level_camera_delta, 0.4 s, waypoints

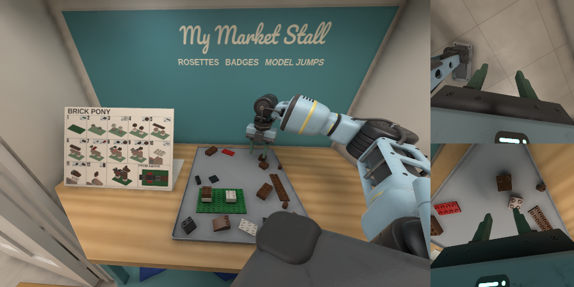R 184 355 511, 1 100 0, 87 -1 -49, 45. L -92 1026 -413, 23 95 -22, -71 0 -70, 60. Base. Head -45 31. Camera 1286, 0 52 86, 100 0 0

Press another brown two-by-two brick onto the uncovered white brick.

R545515541501512499500 L500500500 B500500500
